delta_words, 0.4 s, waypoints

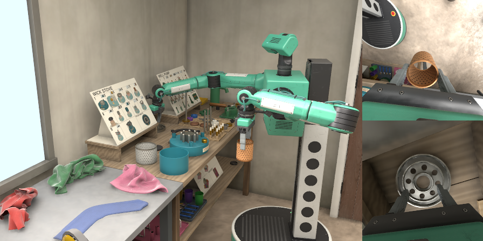R -166 738 2319, -13 99 9, 55 0 84, 69. L 272 577 1509, 1 100 0, -42 0 -91, 68. Base. Camera 1570, 0 30 95, 100 0 0

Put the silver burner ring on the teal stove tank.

R left 7 down 10 away 6 tipleft 1 L right 0 close 10 B500500500
